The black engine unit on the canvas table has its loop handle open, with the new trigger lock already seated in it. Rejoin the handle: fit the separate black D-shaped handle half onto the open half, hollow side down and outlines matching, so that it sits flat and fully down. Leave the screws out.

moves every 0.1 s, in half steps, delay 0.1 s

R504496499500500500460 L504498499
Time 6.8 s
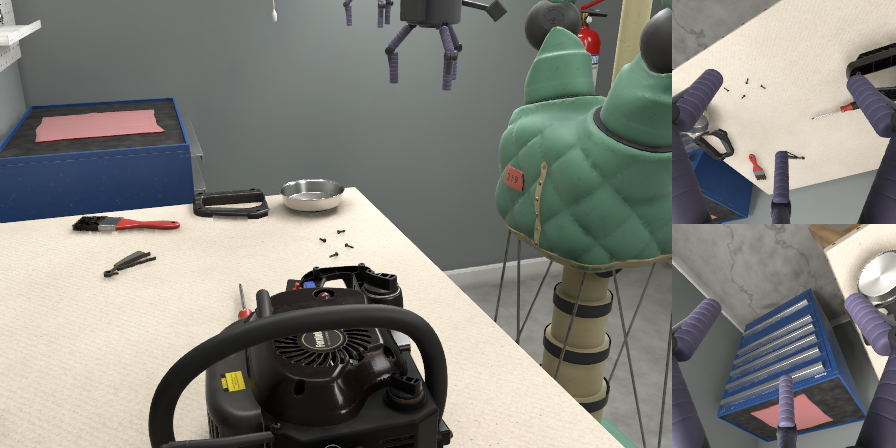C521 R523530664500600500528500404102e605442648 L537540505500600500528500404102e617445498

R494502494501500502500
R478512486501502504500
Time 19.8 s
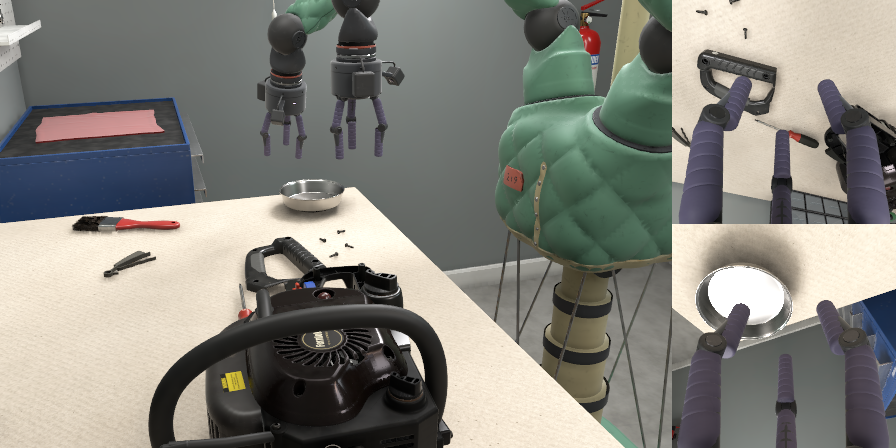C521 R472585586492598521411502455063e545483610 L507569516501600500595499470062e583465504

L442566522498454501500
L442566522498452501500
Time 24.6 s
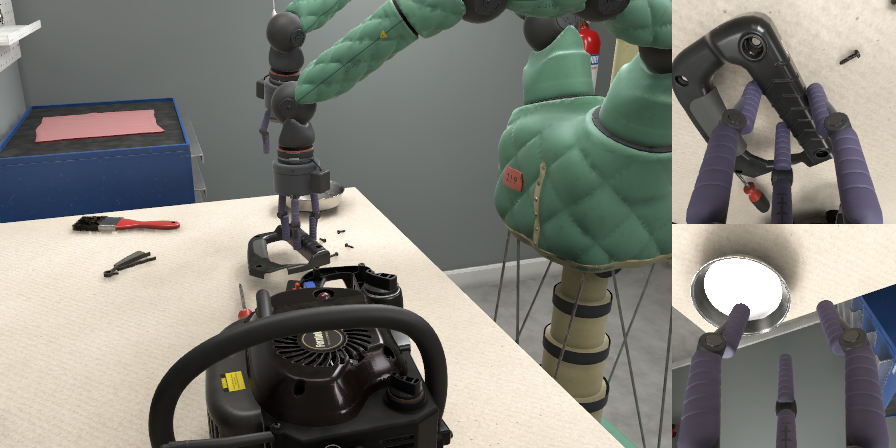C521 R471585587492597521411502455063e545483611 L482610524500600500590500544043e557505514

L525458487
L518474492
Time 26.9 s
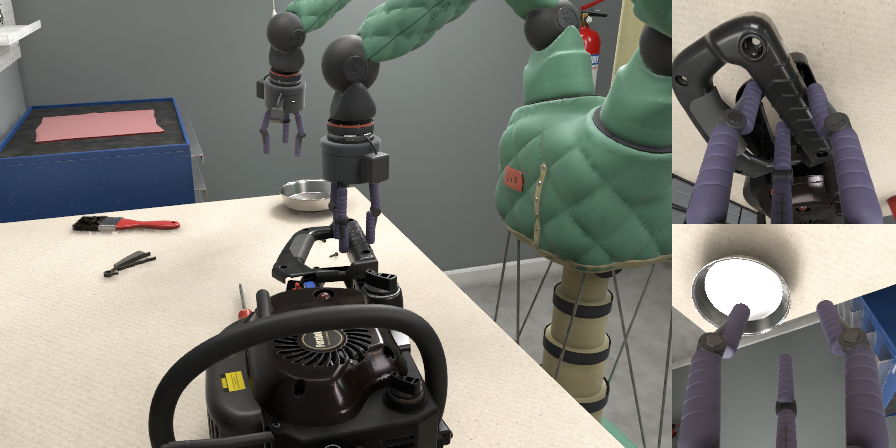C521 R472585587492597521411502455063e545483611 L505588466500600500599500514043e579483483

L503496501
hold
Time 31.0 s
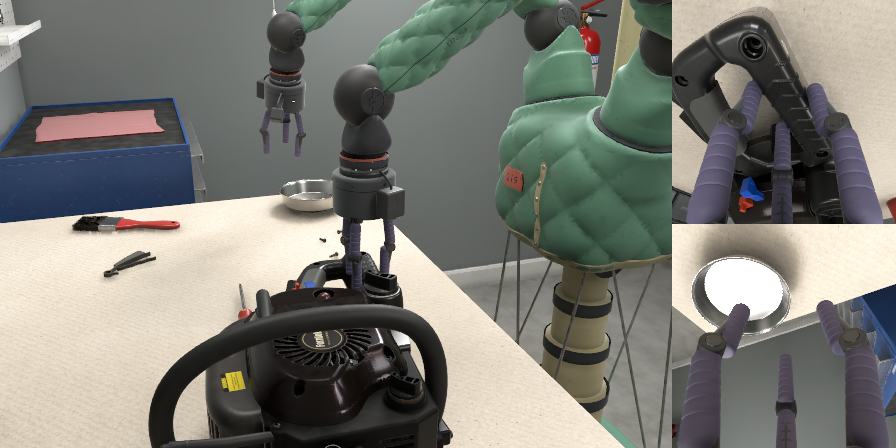C521 R472585587492597521411502455063e545483611 L509596453500600500599500514043e580489476

hold
L503500501500500500500
L501500502500500500519
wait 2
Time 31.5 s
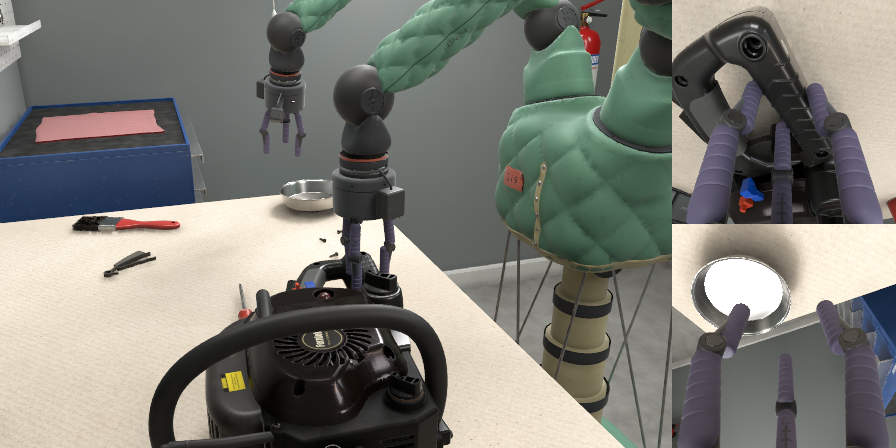C521 R472585587492597521411502455063e545483611 L509596453500600500599500514043e580489476

hold
hold
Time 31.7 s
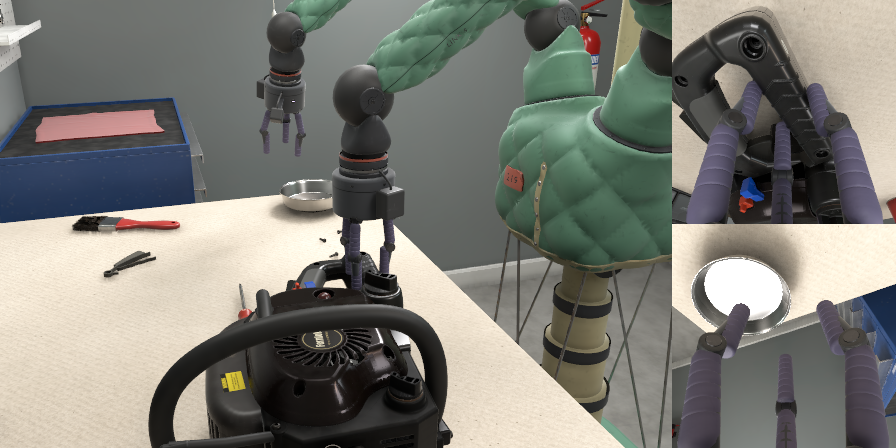C521 R472585587492597521411502455063e545483611 L509596453501600500599499514045e580489476

L503494501
hold
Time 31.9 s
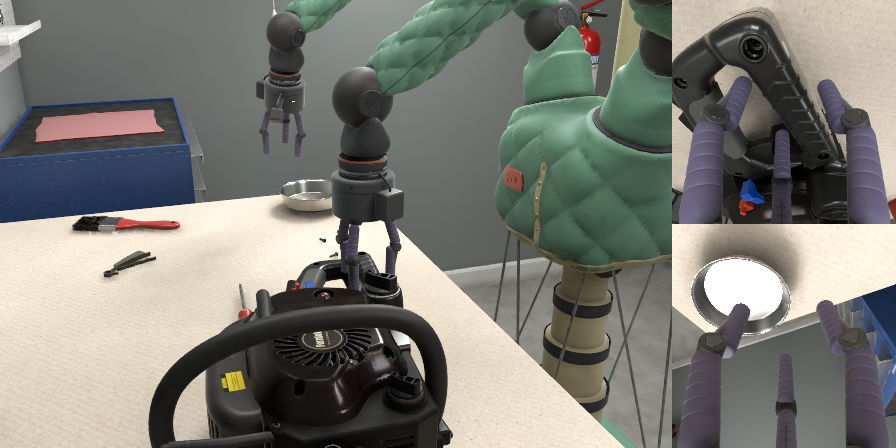C521 R471585587492597521411502455063e545483611 L508596453501600500599499514062e580489476

L503486503
L501476504
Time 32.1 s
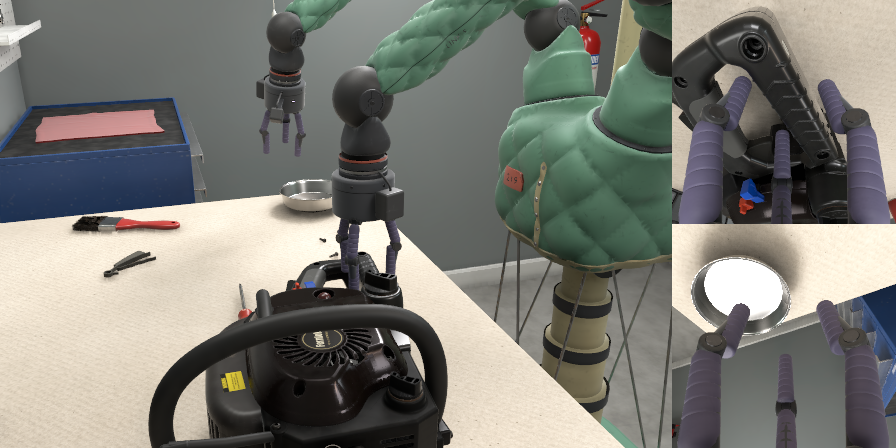C521 R472585587492597521411502455063e545483611 L509596453501600500599499514062e580489476

L501454508
L501434515
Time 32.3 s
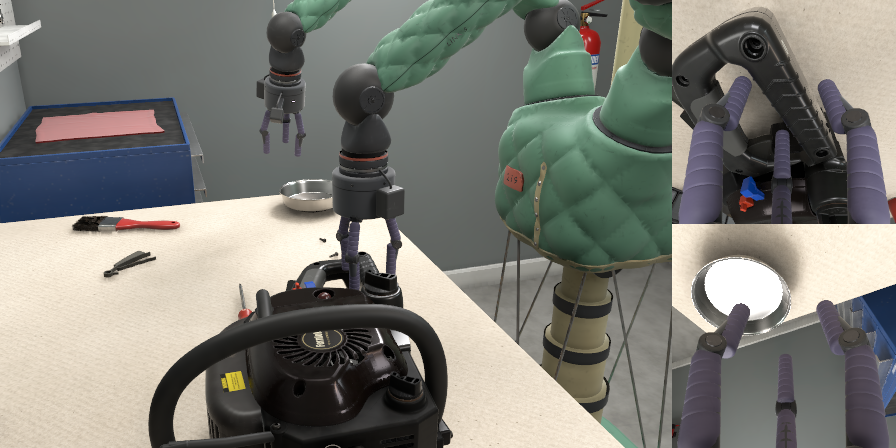C521 R472585587492597521411502455063e545483611 L509595453501600500599499514062e580488477

L502410525
L501398534
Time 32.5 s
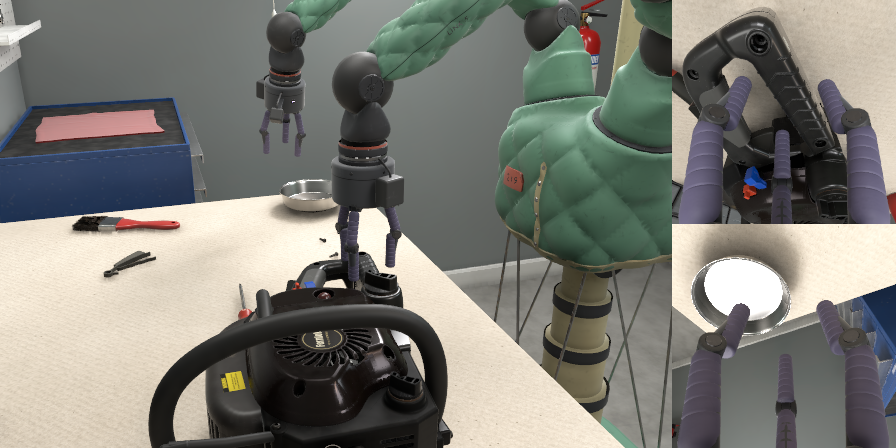C521 R471585587492597521411502455063e545483611 L508590454501600500599500514062e581485477

L501394540
L500402544
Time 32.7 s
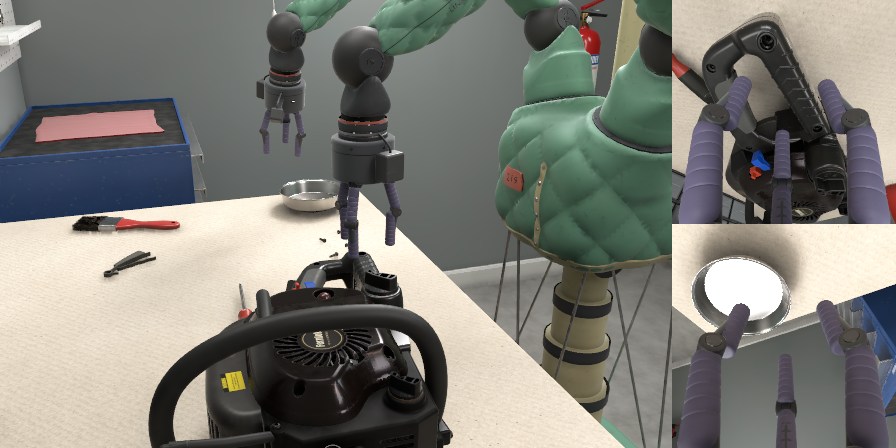C521 R472585587492597521411502455063e545483611 L508582456500600499599500514062e583480479

L502424537
L501448529
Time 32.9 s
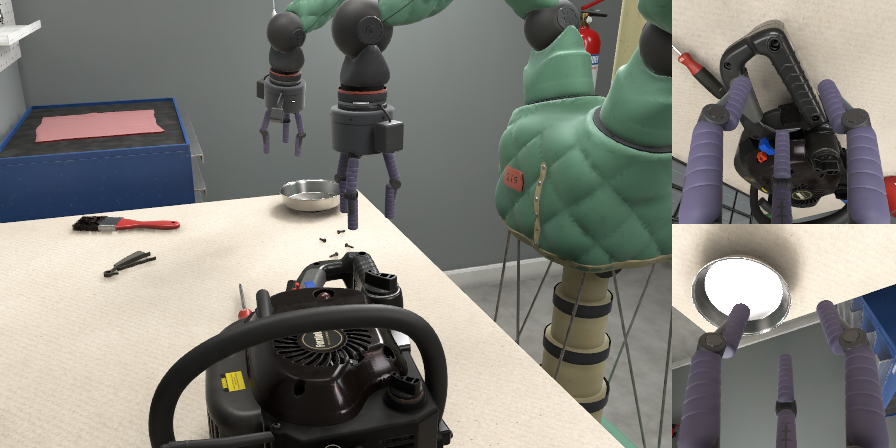C521 R472585587492597521411502455063e545483611 L508574460500600499599500514062e585475482

L502472518
hold
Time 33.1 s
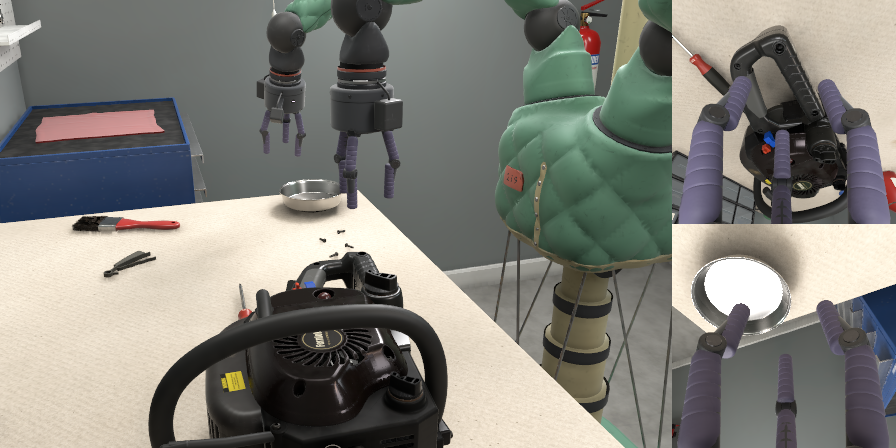C521 R472585587492597521411502455063e545483611 L508569462500600499599500514062e586473483

hold
hold
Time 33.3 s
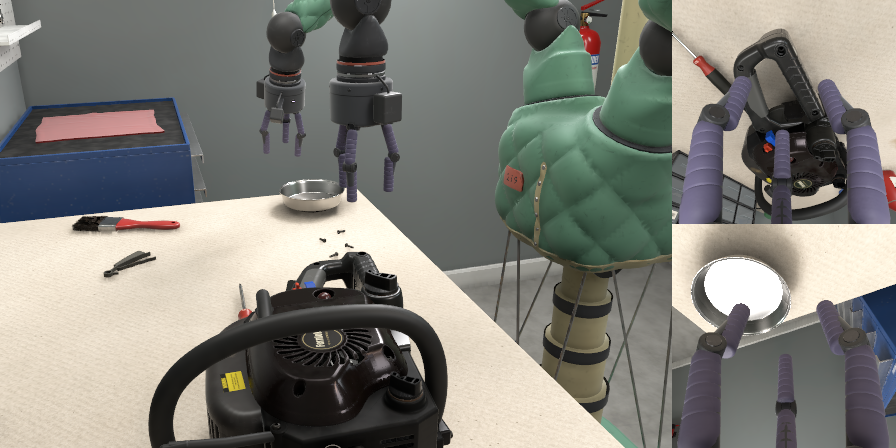C521 R471585587492597521411502455063e545483611 L508567463501600500599499514062e587472484

hold
hold
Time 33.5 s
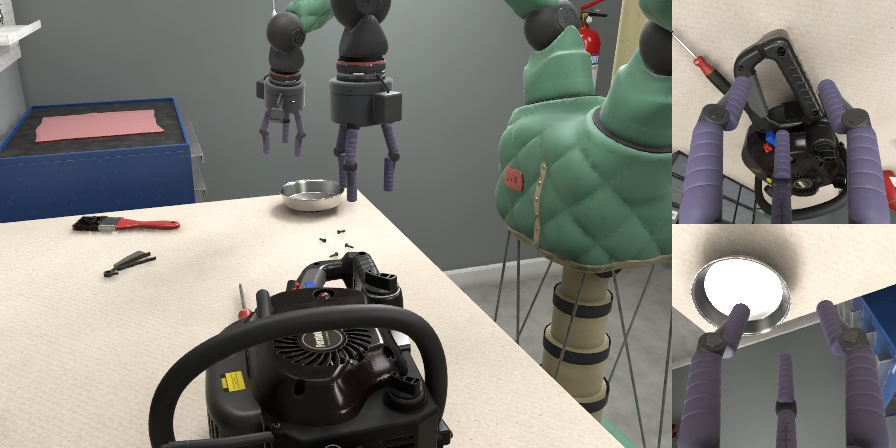C521 R471585587492597521411502455063e545483611 L508567463501600500599499514062e587472484

L503496501
hold
